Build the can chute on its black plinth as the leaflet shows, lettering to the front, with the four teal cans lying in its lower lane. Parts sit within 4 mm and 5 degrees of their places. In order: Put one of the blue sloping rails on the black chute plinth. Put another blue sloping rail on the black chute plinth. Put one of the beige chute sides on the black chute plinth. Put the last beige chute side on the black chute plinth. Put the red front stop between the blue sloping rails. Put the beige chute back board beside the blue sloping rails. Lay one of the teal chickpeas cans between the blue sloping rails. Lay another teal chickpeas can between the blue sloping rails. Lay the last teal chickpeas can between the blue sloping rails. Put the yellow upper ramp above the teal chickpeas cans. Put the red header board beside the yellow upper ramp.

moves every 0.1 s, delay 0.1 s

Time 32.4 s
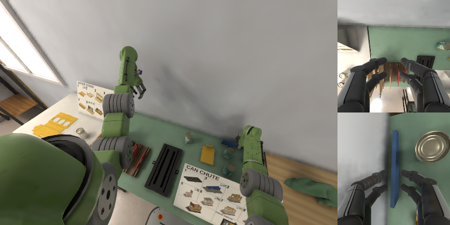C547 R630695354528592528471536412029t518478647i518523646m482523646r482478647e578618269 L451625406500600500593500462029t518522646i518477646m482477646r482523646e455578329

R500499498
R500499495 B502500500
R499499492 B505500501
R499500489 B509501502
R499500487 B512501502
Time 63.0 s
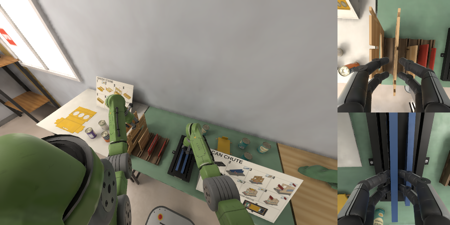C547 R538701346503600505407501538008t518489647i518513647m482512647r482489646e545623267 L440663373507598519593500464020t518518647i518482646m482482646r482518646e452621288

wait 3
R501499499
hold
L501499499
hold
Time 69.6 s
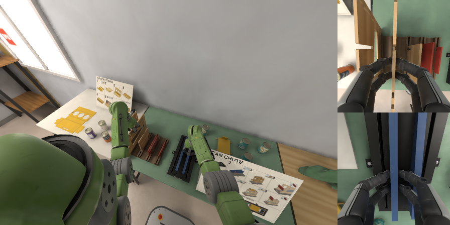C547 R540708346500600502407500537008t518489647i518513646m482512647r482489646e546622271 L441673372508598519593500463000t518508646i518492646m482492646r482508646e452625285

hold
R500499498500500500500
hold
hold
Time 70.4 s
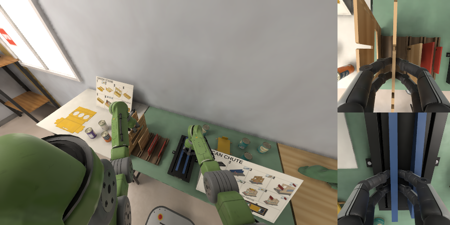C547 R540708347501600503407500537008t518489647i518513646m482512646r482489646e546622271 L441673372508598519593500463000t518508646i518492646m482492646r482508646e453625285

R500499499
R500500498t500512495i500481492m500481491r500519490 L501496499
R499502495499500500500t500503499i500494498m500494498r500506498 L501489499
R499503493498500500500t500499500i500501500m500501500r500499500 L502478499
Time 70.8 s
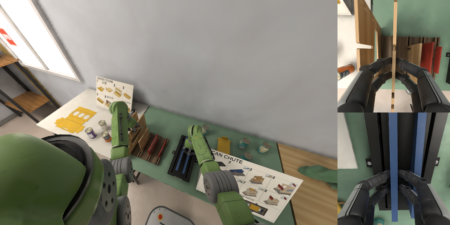C547 R540708347501600503407500537009t518488647i518513647m482513647r482488646e546622271 L441672372508598519593500463000t518508646i518492646m482492646r482508646e453624285

R499503492t500499500i500501500m500501500r500499500 L504463497
R499499494t500499500i500502500m500502500r500499500 L509451495501500501500
R500490496t500498500i500502500m500502500r500498500 L516445494501500503500
R502481498t500498499 L523445493501501504500
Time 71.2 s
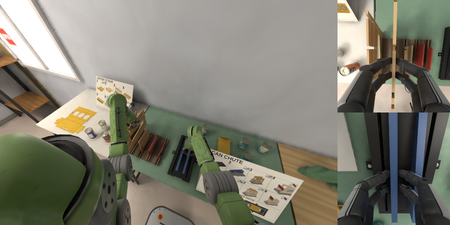C547 R540708345501600501407500537014t518486647i518516647m482515647r482486646e546622270 L445654371506598521593502463000t518508646i518492646m482492646r482508646e454617286

R505474500t500492500i500507500m500507500r500492500 L528447492501501504500
R511471502t500492500 L532451491501501504500e511481501
R525474505e503493502 L536461490501500503500e512488501
R540480508499500500500e516491510 L540473488501500502500e513495499
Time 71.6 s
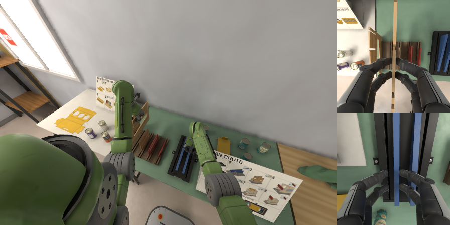C547 R545698347501600502407500537028t518478647i518522647m482521647r482479646e548621270 L457636368500597523592509462000t518508646i518492646m482492646r482508646e459611285

R551487508e521490514 L547489485e514502493
R555489507e523487514 L553500482500500499500
R556491504499500500500 L556508480
R556489502 L555510479500501498500
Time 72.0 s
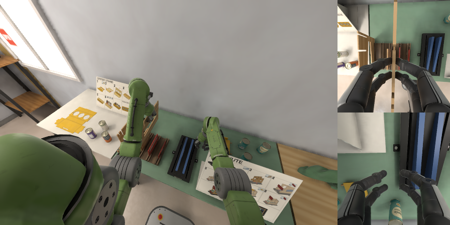C547 R566693349500600500407500537029t518478647i518523647m482522647r482478646e557616274 L477634361500597524592509462000t518508646i518492646m482492646r482508646e464612280

R556489499 L554512479500501497500
R554489497 L553513479e511508491
R548489497 L553514478500500497500e511508492
R541490498e520488506 L553515478500500497500e511508494
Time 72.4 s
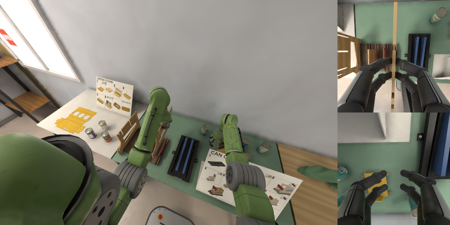C547 R588688349500600500407500537029t518478647i518523647m482522647r482478646e567612276 L499639353503597524592507462000t518508646i518492646m482492646r482508646e468614276

R528493498e514488505 L552514478500500497500e511504494
R517496498 L551515478
R507498498 L550515477501500497500
L550516477
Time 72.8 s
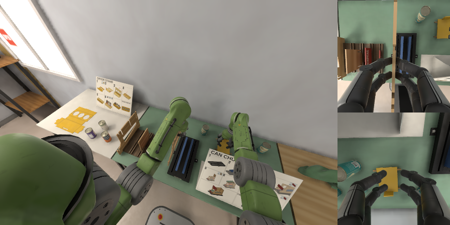C547 R597687349500600500407500537029t518478647i518523647m482522647r482478646e571609277 L521646344505597524592504462000t518508646i518492646m482492646r482508646e473616273

L549519478501501497500
L545522481
L534526486501500499500
L522528491
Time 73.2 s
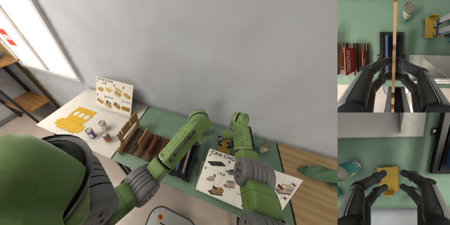C547 R597687349500600500407500537029t518478647i518523647m482522647r482478646e571609277 L539655336507597525592503462000t518508646i518492646m482492646r482508646e478618272

L510526496502500499500
L501521499
L498514500
L498508500500500500500
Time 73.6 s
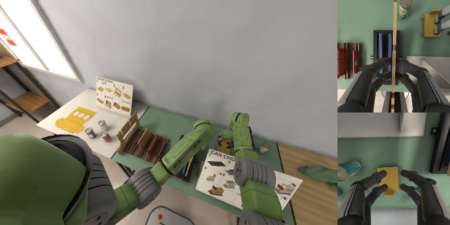C547 R597687349500600500407500537029t518478647i518523647m482522647r482478646e571609277 L542665335507596527592503462000t518508646i518492646m482492646r482508646e478622271

hold
hold
hold
hold
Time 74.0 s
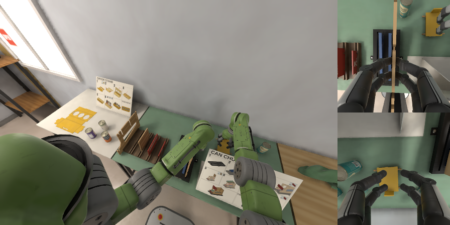C547 R597687349500600500407500537029t518478647i518523647m482522647r482478646e571609277 L542666336507596526592504462000t518508646i518492646m482492646r482508646e478622271

hold
R497499499 L498500499
Le501504501
hold
hold
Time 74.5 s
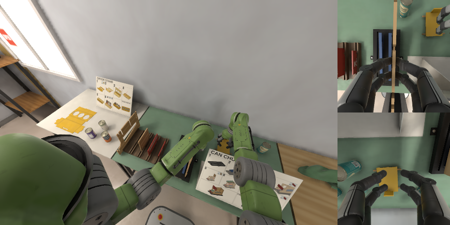C547 R596686349500600500407500538029t518478647i518523647m482522647r482478646e571610277 L541666336507596526592504462000t518508646i518492646m482492646r482508646e478623271

hold
hold
hold
L500500499501500500500
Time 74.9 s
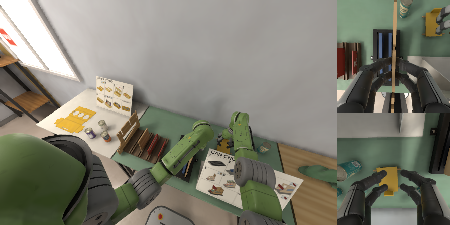C547 R596686349500600500407500537029t518478647i518523647m482522647r482478646e571609277 L541665336507596526592504462000t518508646i518492646m482492646r482508646e478622271

L500501500
L500503501
L500504501
L500505501
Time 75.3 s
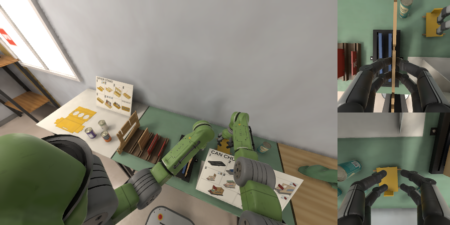C547 R596686349500600500407500537029t518478647i518523647m482522647r482478646e571609277 L542667336507596527592504462000t518508646i518492646m482492646r482508646e479623272

L501503502
L502501502
L504500502
L504500503
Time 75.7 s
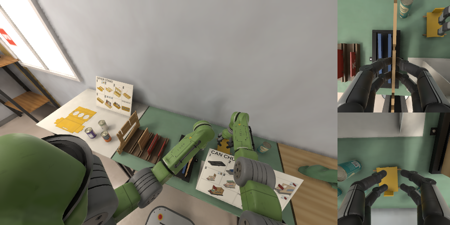C547 R596686349500600500407500537029t518478647i518523647m482522647r482478646e571609277 L543668337507596527592504462000t518508646i518492646m482492646r482508646e480623273

L504500503
L504499503
L504499502
L504499502
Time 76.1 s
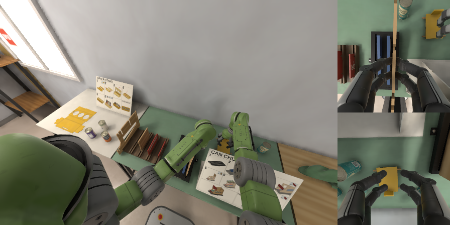C547 R596686349500600500407500537029t518478647i518523647m482522647r482478646e571609277 L545668339507596527592504462000t518508646i518492646m482492646r482508646e482622274

L504499502
L503500502501500499500i500525486
L499500500
L496500498
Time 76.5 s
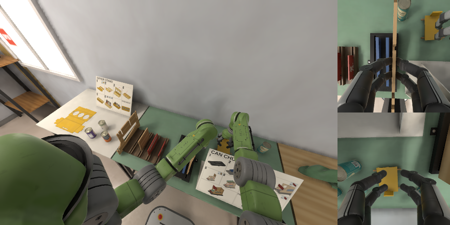C547 R596686349500600500407500537029t518478647i518523647m482522647r482478646e571609277 L546668340507596527592504462000t518508646i518492646m482492646r482508646e482622275

L494500496500499499500
L494501495499499498500
L495500496
L495499496499500499500
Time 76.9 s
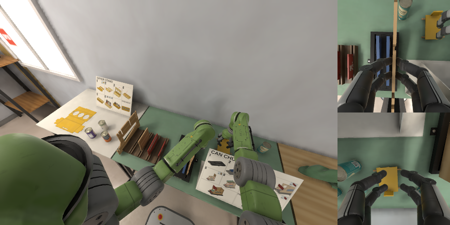C547 R596686349500600500407500537029t518478647i518523647m482522647r482478646e571609277 L544669339509596527593502462000t518508646i518492646m482492646r482508646e480623273

L494499496
L494499495
L494500495499500499500
L495499495
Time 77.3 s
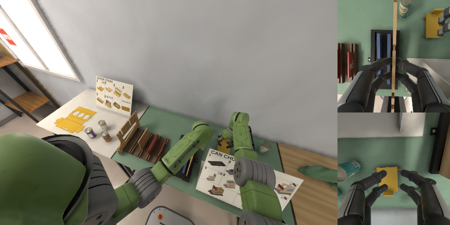C547 R596686349500600500407500537029t518478647i518523647m482522647r482478646e571609277 L542669337510596525593501462000t518508646i518492646m482492646r482508646e478623272

L496500495499500500500
L498500495499500501500
L498500496499500501500
L499501498498500501500
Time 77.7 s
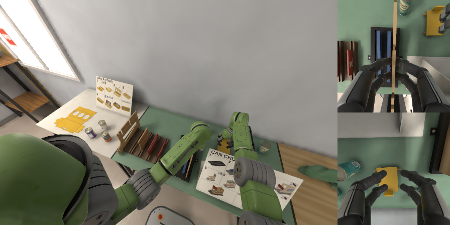C547 R596686349500600500407500537029t518478647i518523647m482522647r482478646e571609277 L541669336509597524593501462000t518508646i518492646m482492646r482508646e478623271

L500503501498500501500
L501504502498500501500
L500504502
L500504502499500500500
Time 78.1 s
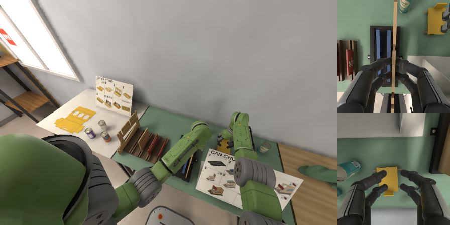C547 R596686349500600500407500537029t518478647i518523647m482522647r482478646e571609277 L542671336508597521593501462000t518508646i518492646m482492646r482508646e479623273

L500504501499500500500
L500504501
hold
hold
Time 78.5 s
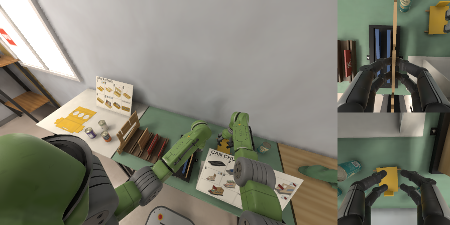C547 R596686349500600500407500537029t518478647i518523647m482522647r482478646e571609277 L542673337508598521593501462001t518508646i518492646m482492646r482508646e480623274

hold
Lt500490496i500515493m500514494r500487494
Lt500499500i500502500m500502500r500499500
Lt500501500i500499500m500499500r500501500
Lt500501500i500498500m500499500r500501500
Lt500502499i500498499m500498499r500501499
Lt500502499i500498499m500498499r500502499
Lt500507500i500494500m500493500r500507500
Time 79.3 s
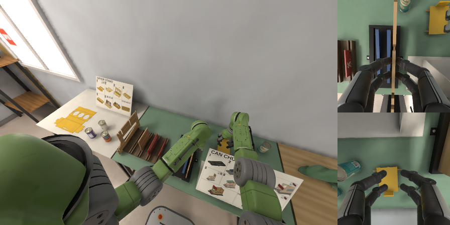C547 R596686349500600500407500537029t518478647i518523647m482522647r482478646e571609277 L542673337508598520593501462006t518511646i518489646m482489646r482511646e480623274

Lt500506500
Lr500505501
Lm500498500
hold
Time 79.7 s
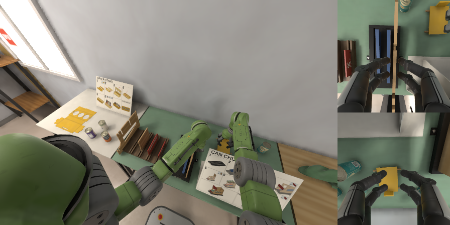C547 R596686349500600500407500537029t518478647i518523647m482522647r482478646e571609277 L542673337508598521593501462017t518517646i518484647m482483647r482517646e480623274

hold
L500496499
L499488499
L497479500t500502500i500498500m500499500r500502500
